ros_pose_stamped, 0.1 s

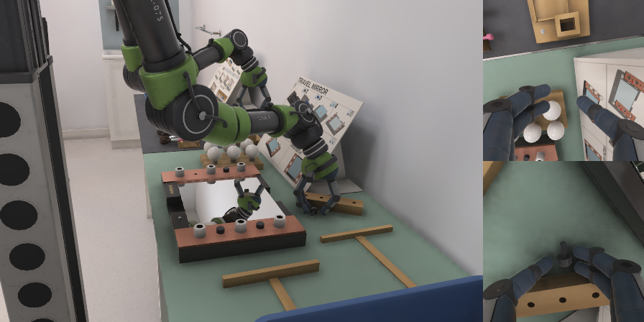R 536 -49 18, 0 0 -100, -78 62 0, 26, tips 0 -22 145, 12 21 147, -12 21 147. L 511 423 152, 0 0 -100, 97 -24 0, 33, tips 0 25 145, 12 -24 147, -12 -24 146. Base. Camera 90 -871 505, 27 89 -37, 96 -28 3
right_pose: {position: {x: 0.5360, y: -0.0485, z: 0.0180}, orientation: {x: 0.434, y: -0.901, z: 0.000, w: 0.001}}
right_gripper: {position: 0.0257}
right_thumb: {thumb_x: 0.0000, thumb_y: -0.0220, thumb_z: 0.1452}
right_index: {index_x: 0.0115, index_y: 0.0208, index_z: 0.1466}
right_middle: {middle_x: -0.0115, middle_y: 0.0209, middle_z: 0.1465}
left_pose: {position: {x: 0.5107, y: 0.4234, z: 0.1521}, orientation: {x: 0.787, y: 0.617, z: 0.000, w: 0.001}}
left_gripper: {position: 0.0326}
left_thumb: {thumb_x: 0.0000, thumb_y: 0.0253, thumb_z: 0.1451}
left_index: {index_x: 0.0115, index_y: -0.0244, index_z: 0.1468}
left_middle: {middle_x: -0.0115, middle_y: -0.0242, middle_z: 0.1463}
base: {forward: 0.0000, left: 0.0000, turn_left: 0.000}

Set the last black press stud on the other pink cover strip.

right_pose: {position: {x: 0.5361, y: -0.0485, z: 0.0177}, orientation: {x: 0.434, y: -0.901, z: 0.000, w: 0.001}}
right_gripper: {position: 0.0169}
right_thumb: {thumb_x: 0.0000, thumb_y: -0.0185, thumb_z: 0.1452}
right_index: {index_x: 0.0115, index_y: 0.0164, index_z: 0.1466}
right_middle: {middle_x: -0.0115, middle_y: 0.0165, middle_z: 0.1465}
left_pose: {position: {x: 0.5110, y: 0.4234, z: 0.1519}, orientation: {x: 0.787, y: 0.617, z: -0.001, w: 0.001}}
left_gripper: {position: 0.0322}
left_thumb: {thumb_x: 0.0000, thumb_y: 0.0254, thumb_z: 0.1450}
left_index: {index_x: 0.0115, index_y: -0.0250, index_z: 0.1467}
left_middle: {middle_x: -0.0115, middle_y: -0.0243, middle_z: 0.1463}
